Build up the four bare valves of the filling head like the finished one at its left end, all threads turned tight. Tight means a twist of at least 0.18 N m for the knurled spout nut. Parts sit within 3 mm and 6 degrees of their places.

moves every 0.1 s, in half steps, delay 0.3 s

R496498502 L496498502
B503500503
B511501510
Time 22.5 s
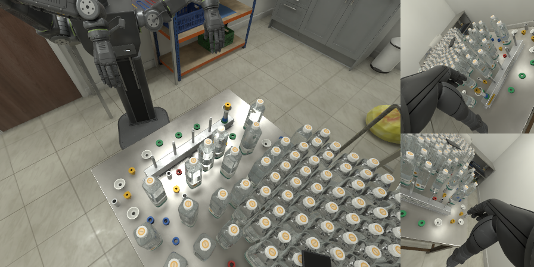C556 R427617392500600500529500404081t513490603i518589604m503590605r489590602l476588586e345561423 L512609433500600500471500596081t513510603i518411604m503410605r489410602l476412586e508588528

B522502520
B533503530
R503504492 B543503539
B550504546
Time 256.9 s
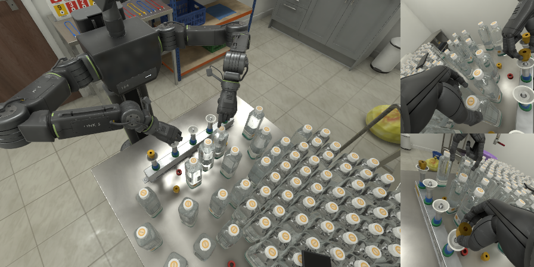C556 R477657354507596527596500473019t512524604i520556605m504556605r492535547l482535543e380603326 L520643366486599500504500600036t513494604i512427605m505463563r492466555l482468550e542614461

hold
R496500500
R496504500
R496510500
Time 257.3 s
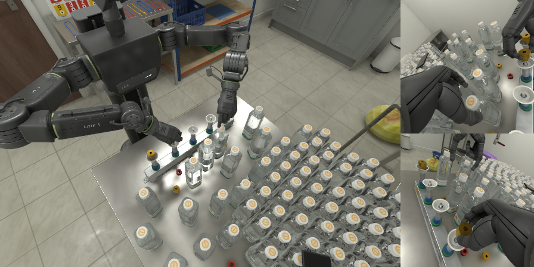C556 R477658354507596527596500473019t512524604i520556605m504556605r492535547l482535543e380603326 L520643366486599500504500600036t513494604i512427605m505463563r492466555l482468550e542614461

R496514500
R496514500
R496514500
R498514502
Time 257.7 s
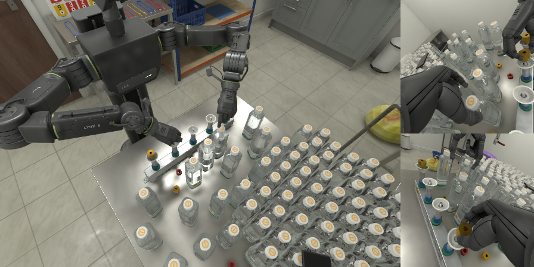C556 R476659354507596527596500473019t512524604i520556605m504556605r492535547l482535543e380604326 L520643366486599500504500600036t513494604i512427605m505463563r492466555l482468550e542614461

R498514502
R498514502
R498512502
hold
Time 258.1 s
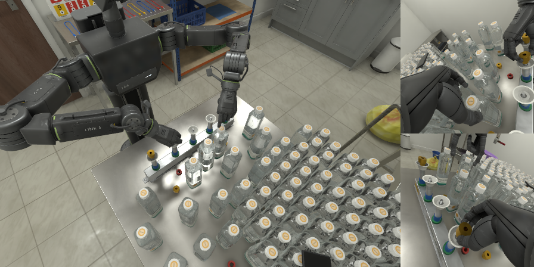C556 R476661354507596527596500473019t512524604i520556605m504556605r492535547l482535543e380605326 L520643366486599500504500600036t513494604i512427605m505463563r492466555l482468550e542614461

R498504500
hold
hold
R498498500i498490497m501493497r500501500
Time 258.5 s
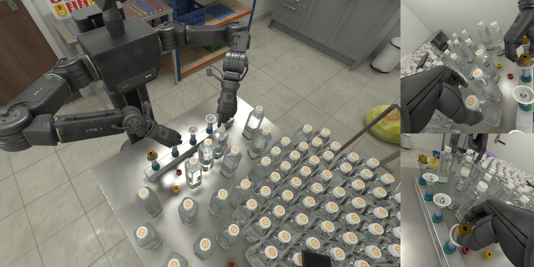C556 R476663354507596527596500473019t513523604i520556605m504555605r492535547l482535543e380606325 L520643366486599500504500600036t513494604i512427605m505463563r492466555l482468550e542614461

hold
hold
hold
hold
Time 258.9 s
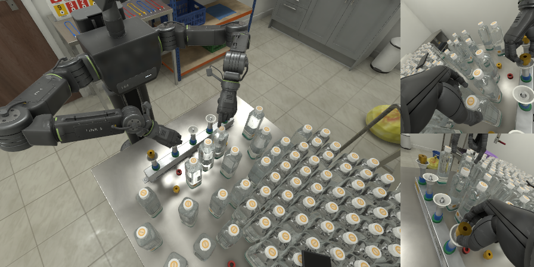C556 R476663354507596527596500473019t513523604i520556605m505555605r492536547l482535543e380606325 L520643366486599500504500600036t513494604i512427605m505463563r492466555l482468550e542614461

hold
R498502500t500509498i499495499m500496499
Rt501500500i500499500m500499500
Rt500499500i500501500m500501500
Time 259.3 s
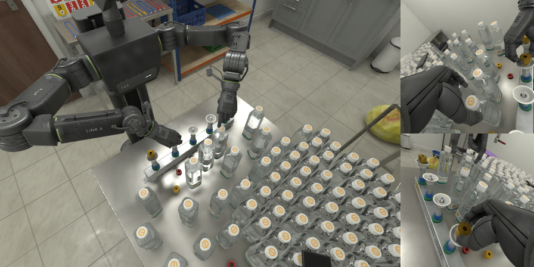C556 R476663354507596527596500473020t513523604i520556605m506555605r492536547l482535543e380606325 L520643366486599500504500600036t513494604i512427605m505463563r492466555l482468550e542614461

R498498498t500499500i500502500m500502500
R495482486500504500500t500498500i500502500m500502500
R493468466498508500500t500498500i500503500m500503500
R492474432494514502500t499493500i499506500m500506500r500500501l500499503
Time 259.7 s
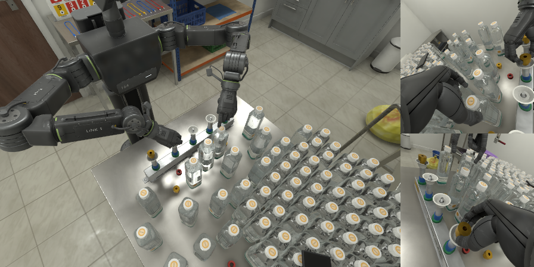C556 R476663354507596527596500473023t513521605i521557605m506556605r492536547l482535543e380606325 L520643366486599500504500600036t513494604i512427605m505463563r492466555l482468550e542614461

R490496404492520503500t499494500i499505500r500498505
R493524386490526505500t499496500r500499504l500498505
R492546384488528505500e494518497
R497564392488530505500r500498503l500500502e510520495
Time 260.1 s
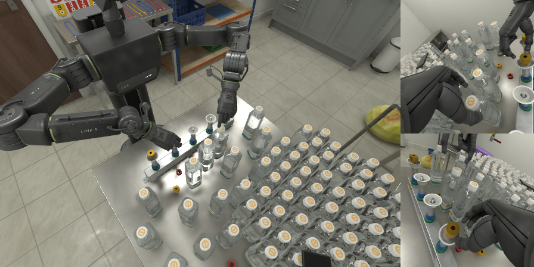C556 R476659347508597525595500468032t513517605i520562605m506561605r492536548l482534544e378605326 L520643366486599500504500600036t513494604i512427605m505463563r492466555l482468550e542614461

R502580405486530505500m500501500r500498503l501500501
R508596427488528505500l501500501
R512604447490526503500l500500501
R513596467492518503500r500501501l500500501
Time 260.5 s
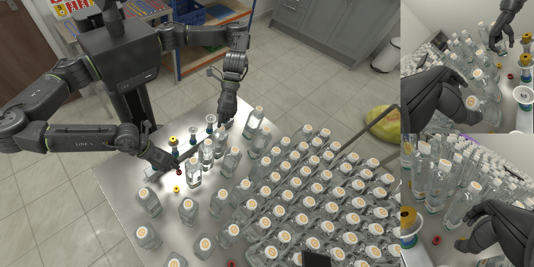C556 R475667328508598519589501454036t512515605i520564605m506563605r492534553l482533548e376608325 L520643366486599500504500600036t513494604i512427605m505463563r492466555l482468550e542614461

R510582481494512500500l500500501
R507552493
hold
R500508502
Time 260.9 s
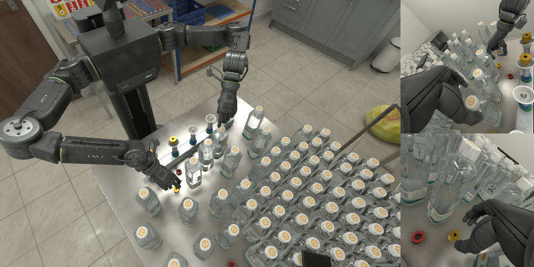C556 R477683319508599513582501443037t512515605i520564605m506564605r492533555l482533549e381614324 L520643366486599500503500600036t513494604i512427605m505463563r492466555l482468550e542614461

hold
hold
hold
R504516500e516500501
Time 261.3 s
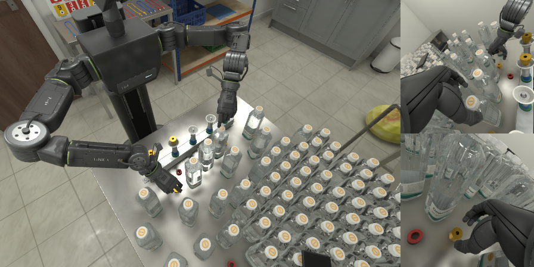C556 R477688318508599511581500441037t512515605i520564605m506564605r492534555l482533550e384618324 L520643366486599500504500600036t513494604i512427605m505463563r492466555l482468550e542614461

R506534498e524510500
R508546495e524522500 Le500500496
R508546495
R506540498
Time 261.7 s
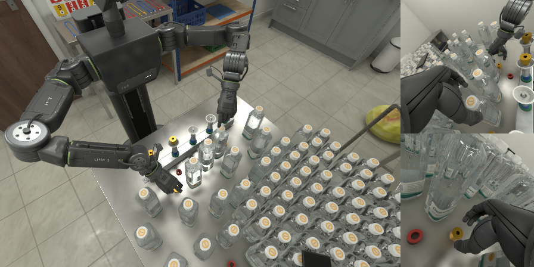C556 R478688318508599511581500441037t512515605i520564605m506564605r492534555l482533550e384618324 L520643366486599500504500600036t513494604i512427605m505463563r492466555l482468550e542614461

R504532498t500504500i500497500m500497500
R502520500t500506500i500495500m500495500
R502510500i500495500
R500504502t500505500i500495500m500495500
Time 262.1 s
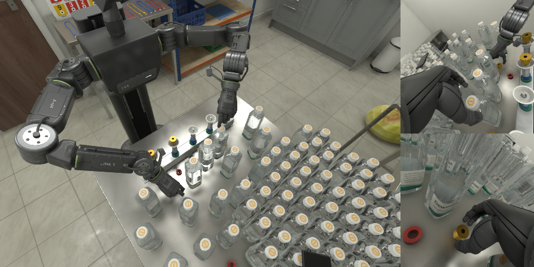C556 R479696317508599511581500442037t512515605i520564605m506564605r492534555l482533550e387622324 L520643366486599500504500600036t513494604i512427605m505463563r492466555l482468550e542614461

Rt500505500i500495500m500495500
Rt500500499i500495500m500495500
Rm499500500
Rt501508498i500497499m499498499
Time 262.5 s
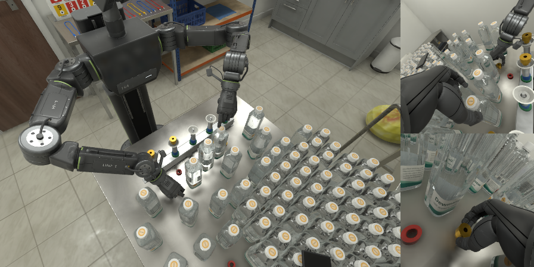C556 R480699317508599511581500441025t512521605i520558605m506558605r492534555l482533550e388623324 L520643366486599500504500600036t513494604i512427605m505463563r492466555l482468550e542614461

Rt502517496i499496498m499495498r500500498l500500498
R498482502t501513498i500497499m500496499l501500498
R498450500t501509498r500500497
R498410500t501509498i499494499m500495498l501500498
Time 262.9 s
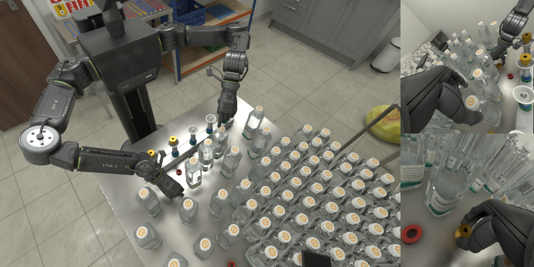C556 R480699317508599511581500441023t512520604i520555606m505556605r492534555l482533550e388624324 L520643366486599500504500600036t513494604i512427605m505463563r492466555l482468550e542614461

R498374502t501511497i499493498m500494497r500500498e484430503
R498352502t501513496i499492497m500493497r500500498l500500498e483418507
R498342502t501515495i499492497m500493497r500500498l500500498
R501340508t501517495i498492498m500492498r500500498
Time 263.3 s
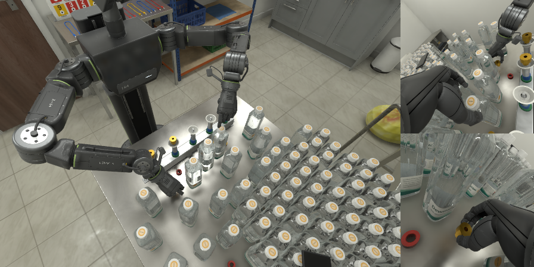C556 R480693317509599511581500441021t513523604i520556606m505557605r492534552l483533548e387620324 L520643366486599500504500600036t513494604i512427605m505463563r492466555l482468550e542614461

R503340516t502517495m500492497r499500498l500500498
R509352539e503432516
R520372573i499491497r500501498l500501499
R531410606
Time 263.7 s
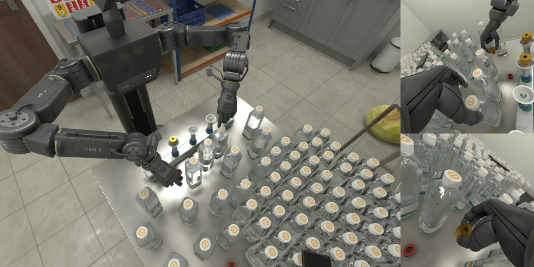C556 R480666317509599511581499441020t512524604i520556605m505556605r492533550l482533545e383608325 L520643366486599500504500600036t513494604i512427605m505463563r492466555l482468550e542614461

R539458629
R542500641500500502500e576468518
R542530645r499501499l500501499e588478519
R542544645e598486522
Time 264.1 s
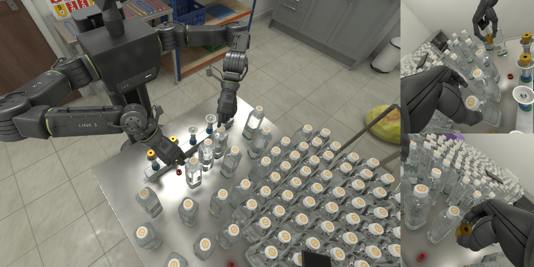C556 R483646329509599511581500441019t512524604i520555605m505556605r492534548l482534544e384597328 L520643366486599500504500600036t513494604i512427605m505463563r492466555l482468550e542614461

R540550641e604496525
R537546629e601502528
R529540610e589504529
R521528581
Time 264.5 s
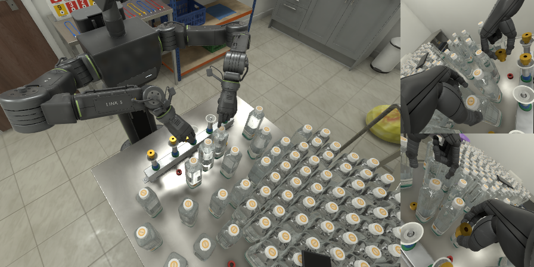C556 R491650352508599511581500441019t512524604i520555605m505556605r491535547l482535543e397593331 L520643366486599500504500600036t513494604i512427605m505463563r492466555l482468550e542614461

hold
R502504520
hold
hold
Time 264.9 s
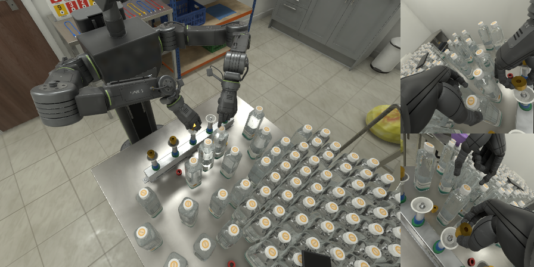C556 R496657369508599511581500441019t512524604i520555605m505556605r491535547l482535543e412593335 L520643366486599500504500600036t513494604i512427605m505463563r492466555l482468550e542614461

R498498500
hold
R498504500
R496508498
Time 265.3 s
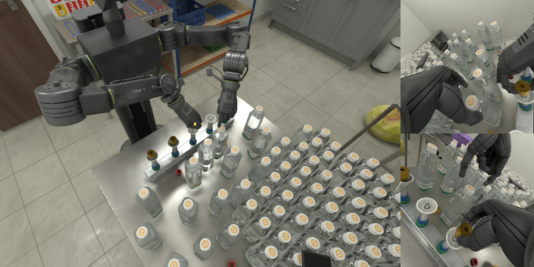C556 R496657370508599511581500441019t512524604i520555605m505556605r491535547l482535543e414593336 L520643366486599500504500600036t513494604i512427605m505463563r492466555l482468550e542614461

R494512499
R494512499
R496514500
R496514500
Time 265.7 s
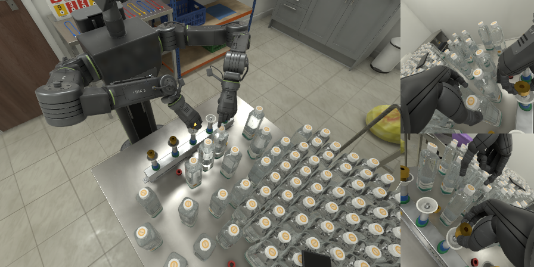C556 R496658370508599511581500441019t512524604i520555605m505556605r491535547l482535543e414593336 L520643366486599500504500600036t513494604i512427605m505463563r492466555l482468550e542614461

R498514500
R496514500
R498512500
R498508500
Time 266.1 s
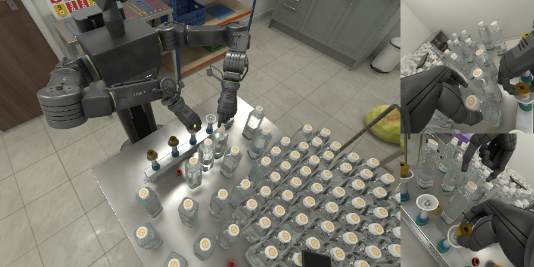C556 R496660370508599511581500441019t512524604i520555605m505556605r491535547l482535543e415595335 L520643366486599500504500600036t513494604i512427605m505463563r492466555l482468550e542614461

R498504500
hold
hold
R498504500t502512497i499494499m500495499r500501500 L503500492501484492500t500496500i500505500
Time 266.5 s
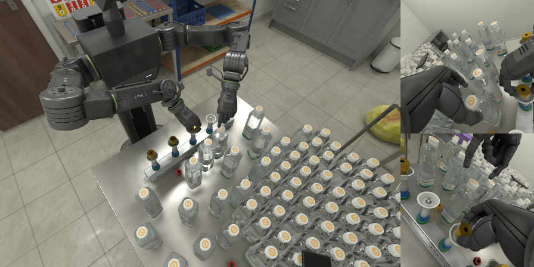C556 R496663370508599511581500441019t513523604i520555605m505555604r491535547l482535543e415596335 L520643366486599500504500600036t513494604i512427605m505463563r492466555l482468550e542614461

Rt500504500i500498500m500499500r500501500 L509500483503468484500t500494500i500506500
Rt500499500i500501500m500501500r500499500 L512500477502456478500i500506500
R496498498t500499500i500502500m500501500r500499500 L514500477502454478500t500498500i501502500
R491476493500502500500t500499500i500502500m500502500 L511500483500466482500t500494500i501506500m501500499r500500499l500499499
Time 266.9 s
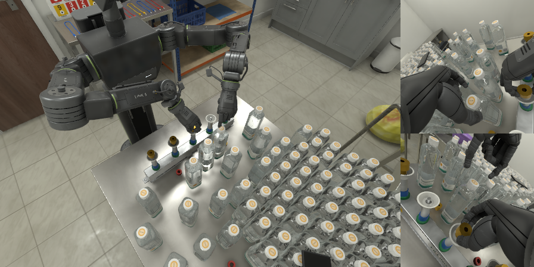C556 R496663370508599511581500441020t513523604i520555605m505555604r491535547l482535543e415596335 L521643366487599500502500600036t513493604i512428605m505463563r492466555l482468550e542614461

R483450483500504500500t500498500i500503500m500503500 Lt500501500i500501500m501500500r499500500l500499500
R461428461500508500500t500494499i500505500m500506500r500500501l500500501e437462491 Lt500495500i500506500m500500499
R441420441500512500500i499506500r500499505l500499503e410460485 L496498500500498498500t500501500i500498500m500500501r500500501l500500501
R425424424500514500500t500496500i499504500r500500504e392468483
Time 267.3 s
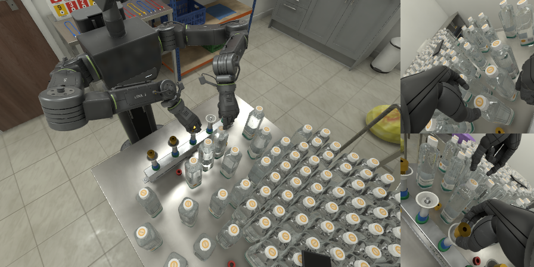C556 R495661369508599511581500441025t513520605i521557605m505557605r491535547l482535543e415596335 L524643362499600500477500597025t513487604i513435605m505463562r492466555l482467549e541610457

R423432420500514500500r500500503l501498504e390480483 L496498500
R430446428500510500500r500500502l500500503e399490486
R443458443500506500500 Lm500500499
R463474463r500500502l500500501
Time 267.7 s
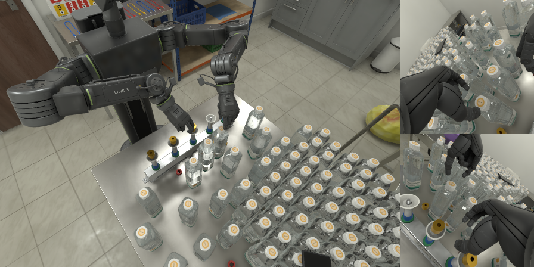C556 R487649360509599511577500436035t513515604i520563605m505563605r492534551l482534546e402590333 L524643362500600500475500597026t513487604i513435605m505463563r492466556l482467550e540610456

Rl500500501
Rr500500502
Rl500500501
Rr500500502
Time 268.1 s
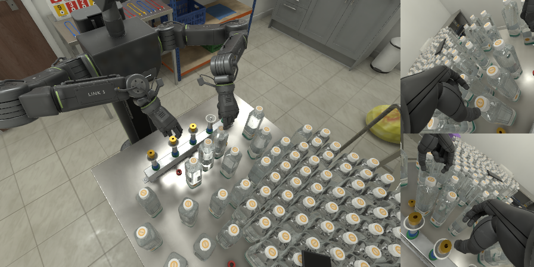C556 R478643351510599511574500433036t513515605i520563605m505563605r492534553l482534548e388589331 L523643362500600500475500597026t513487604i513434605m505463562r492466556l482467550e540610456

hold
Rl501499501
hold
L496498500
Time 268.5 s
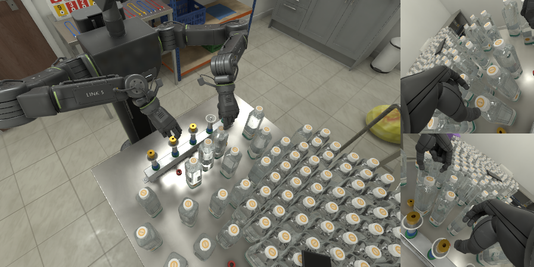C556 R478643350509599510574500433036t513515605i520563605m505563605r492534555l482534549e387589331 L524643362500600500475500597026t513487604i513434605m505463562r492466556l482467550e540610456

hold
hold
hold
L498500502
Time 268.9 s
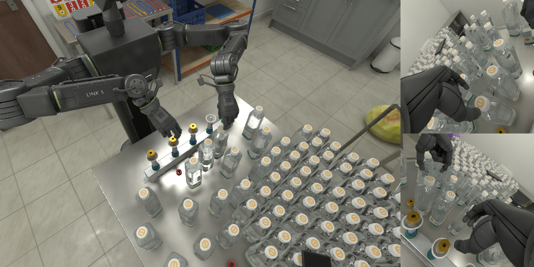C556 R478643350509599510574500433036t513515605i520563605m505563605r492534556l482533550e387589331 L523643362500600500475500597026t513487604i513434605m505463562r492466556l482467550e540610456

hold
hold
L498518502
L498536502
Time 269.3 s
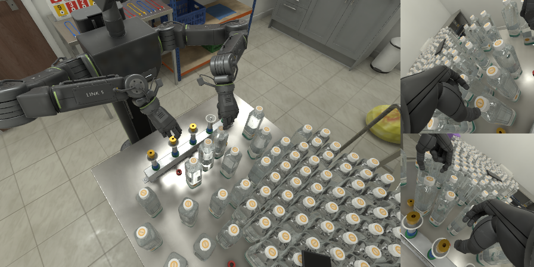C556 R478643350509599510574500433036t513515605i520563605m505563605r492534556l482533550e387589331 L523643362500600500475500597026t513487604i513434605m505463562r492466556l482467550e540610456

L498548504
L498550504
L498542504
L498534502t500497500i500502500
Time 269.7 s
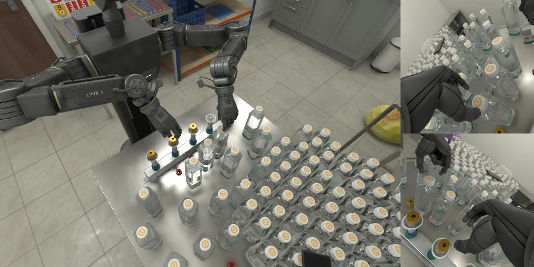C556 R478643350509599510574500433036t513515605i520563605m505563605r492534556l482533550e387589331 L523645362500600500475500597026t513487604i513434605m505463562r492466556l482467550e541611456

L498520502t500495500i500504500
L498512502i500505500
Lt500496500
Lt500496500i500504500
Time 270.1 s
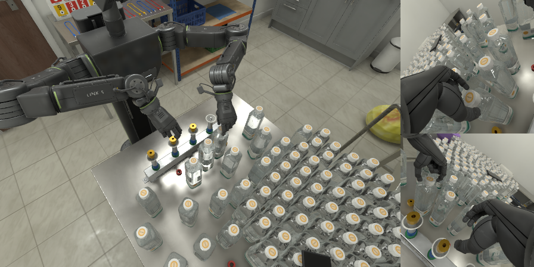C556 R478643350509599510574500433036t513515605i520563605m505563605r492534556l482533550e387589331 L523653362500600500475500597025t513486604i513435605m505463562r492466556l482467550e541615457

Li500504500
Lt500497500
Lt500496500i500499500
Lt501490498i501510498r500500499l500500499
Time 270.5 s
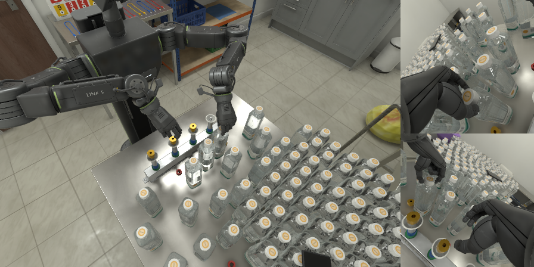C556 R478643350509599510574500433036t513515605i520563605m505563605r492534556l482533550e387589331 L523655362500600500475500597017t513481604i513440605m505463562r492466556l482467550e541615457

L498496500t502478493i503522493m500500497r500500497l500500498
L498492500t503470488i505531487l501500498
L496486502l501500498
L490484505t503470487i505531486m500500497r500500498l501499498
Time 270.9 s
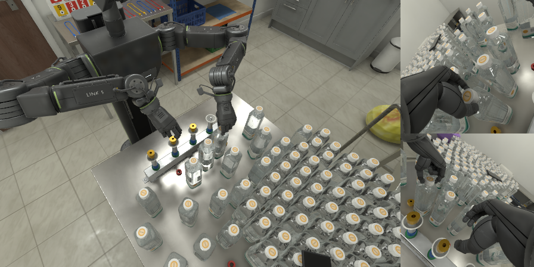C556 R478643350509599510574500433036t513515605i520563605m505563605r492534556l482533550e387589331 L523655362500600500475500597015t513479604i513440605m505463562r492466556l482467550e541615457

R496498502 L483484509t503469487i506530487r500500498e498486498
L473488514m500500497r500500498l500500498
L469492517
L471490514m500500497r500500498l500500498
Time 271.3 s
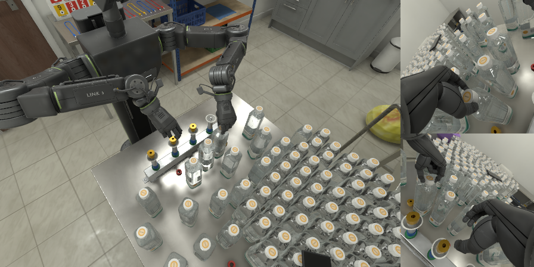C556 R478643350509599510574500433036t513515605i520563605m505563605r492534556l482533550e387589331 L523654362500600500475500597013t513478604i512442605m506463558r492466552l483466547e541615457

L479492510
L486496505
L494502502m500499499r500499498l500499498
L496506502
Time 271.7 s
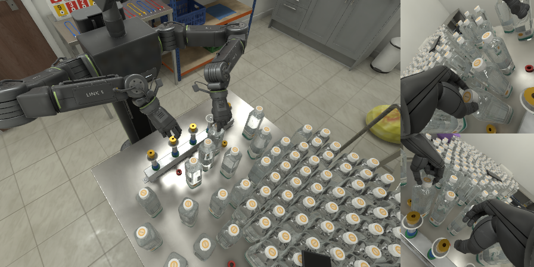C556 R478643350509599510574500433036t513515605i520563605m505563605r492534556l482533550e387589331 L519653364500600500475500597013t513478604i512442605m506463555r492466550l482466545e541613458

L498508502
L498508502
Lt502469487m500500499r499499499
hold
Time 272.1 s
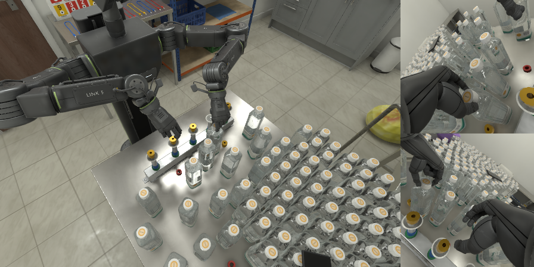C556 R478643350509599510574500433036t513515605i520563605m505563605r492534556l482533550e387589331 L518654365500600500475500597013t513478604i512442605m506463553r492465548l482465543e541614458

hold
hold
L498502502t501484495i503516495
Lt501500500i500501500
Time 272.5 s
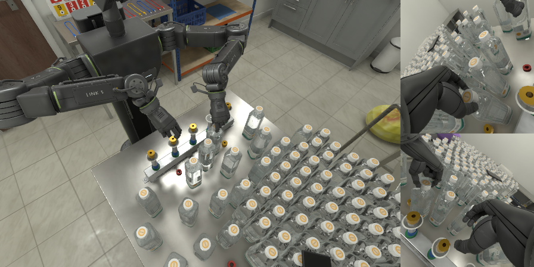C556 R478643350509599510574500433036t513515605i520563605m505563605r492534556l482533550e387589331 L518655365500600500475500597013t513478604i512442605m506462553r491464547l482465543e541614458

Lt500501500i500499500
Lt500501500i500498500
Lt500501500i500498500
Lt500502500i500498500
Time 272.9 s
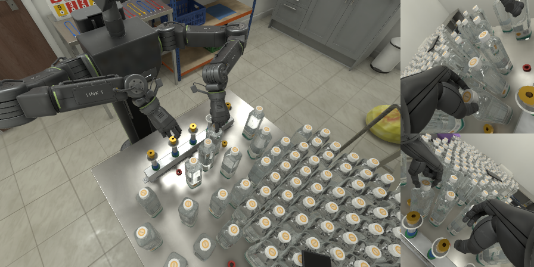C556 R478643350509599510574500433036t513515605i520563605m505563605r492534556l482533550e387589331 L518655365500600500475500597015t513479604i513441605m506462552r491464547l482465543e541614458

Lt500509500i500493500m500501504r500500502l500500502
Lt500508500m500500505r500501503l500501503
Lt500505500i500496500m500500505r501502504l500501505
Li500501500m500500505r500501505
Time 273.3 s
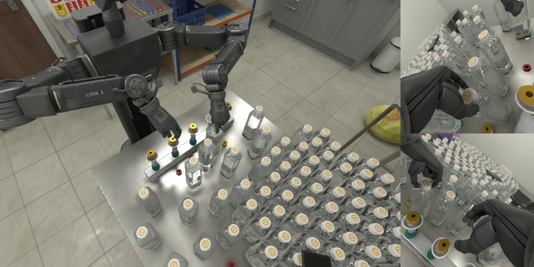C556 R478643350509599510574500433036t513515605i520563605m505563605r492534556l482533550e387589331 L518655365500600500475500597019t513481604i512438605m506463552r491464547l482465543e541614458

L500484502498498504500i500501500m500500505r500500503
L502460502497494512500r500500503l500500501
L508438503496492518500t500499500m500500502l500500501
L513428507494490523500r500500502
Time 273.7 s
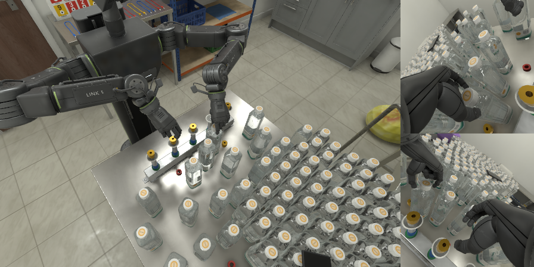C556 R478643350509599510574500433036t513515605i520563605m505563605r492534556l482533550e387589331 L518655365500600500475500597027t513488605i512434605m506463559r492466552l482466548e541614458

L515438507494492519500
Lr500500501l501501501
L504482504499498506500l501500501
Ll501500501
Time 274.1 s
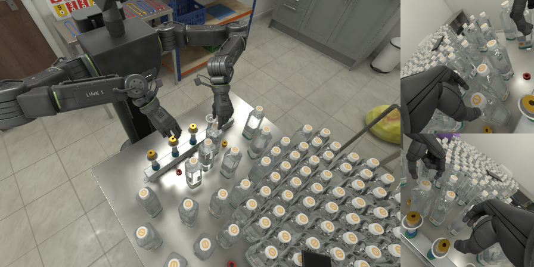C556 R478643350509599510574500433036t513515605i520563605m505563605r492534556l482533550e387589331 L519646365490599497471500596027t513487605i512434605m506463562r492466555l481466549e541613460

hold
hold
hold
Lt500503500i501497501m499500504
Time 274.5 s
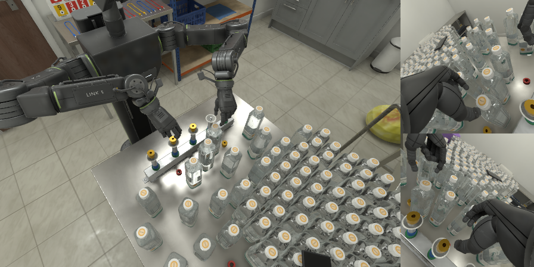C556 R478643350509599510574500433036t513515605i520563605m505563605r492534556l482533550e387589331 L520643366486599496470500595026t513487605i512434605m506463562r492466556l482467550e541612461

Lt500510501i503489501m499496519
Lt500517500i505483500m499476537
Lt500520498i505484499m500455537l500501500
Li505487498m500456523
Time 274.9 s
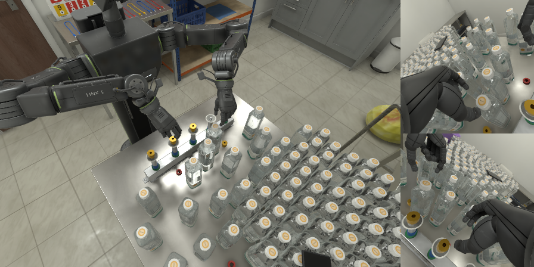C556 R478643350509599510574500433036t513515605i520563605m505563605r492534556l482533550e387589331 L520643366486599496470500595028t513488605i513432606m505463564r492466556l482467550e541612461

Lm502468507
Lm501485500
hold
hold
